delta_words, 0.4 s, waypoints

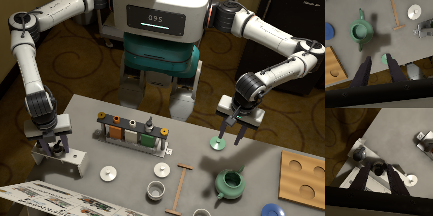R -298 1005 547, 0 100 0, 97 0 24, 46. L 266 928 566, 0 100 0, -90 0 44, 42. Base. Camera 1110, 4 81 59, 100 -5 0

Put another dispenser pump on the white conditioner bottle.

R right 0 tipaway 0 close 40 L right 0 tipaway 0 B499500500
